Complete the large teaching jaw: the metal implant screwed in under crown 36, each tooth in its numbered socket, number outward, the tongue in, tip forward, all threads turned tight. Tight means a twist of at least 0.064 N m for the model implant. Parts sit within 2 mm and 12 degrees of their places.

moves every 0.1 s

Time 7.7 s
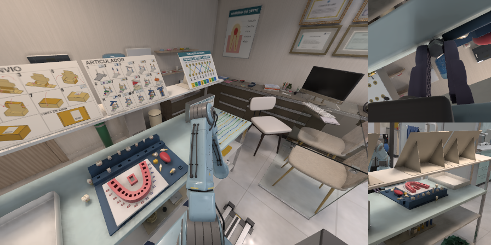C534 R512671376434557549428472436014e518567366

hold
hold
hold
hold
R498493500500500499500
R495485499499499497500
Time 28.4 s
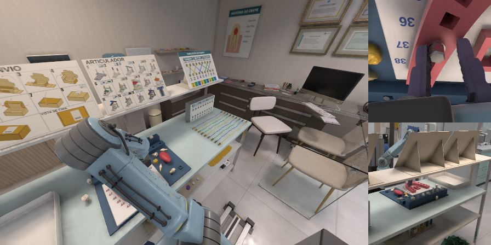C534 R442659360500600500449500414027e444549303

R500499504500484500500
R499498506500471500500
R497499504500456500500
R495500501500446500500
R494500499499444500500
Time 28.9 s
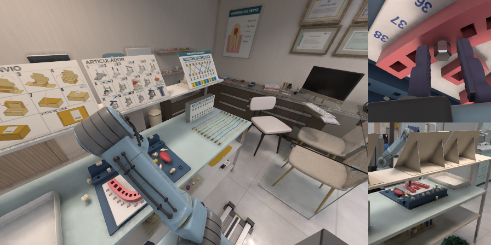C534 R441658362500600500521500402027e451546309

R494500498499444499500
R495500497500443499500
R495500495500443500500
R497500494499444500500
R498500494500444500500
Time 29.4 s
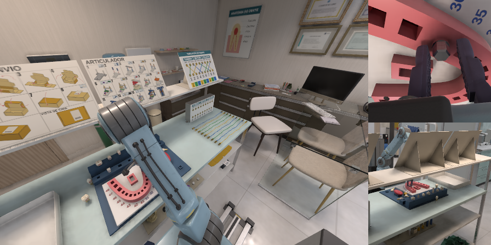C534 R438658359500600500596500473027e460542316

R499500494500443500500
R501500493500443499500
R502500494500444499500
R503500495500443500500
R504500496499443500500
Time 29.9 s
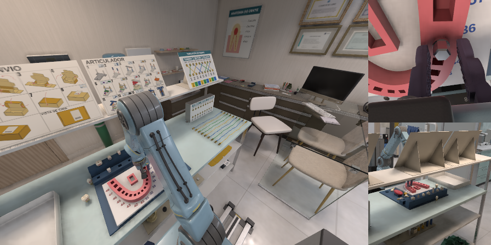C534 R439658356500600500568500573027e469540322

R505500496499443500500
R506500497500443500500
R507500499500443500500
R506501501500444500500
R506501502500444500500
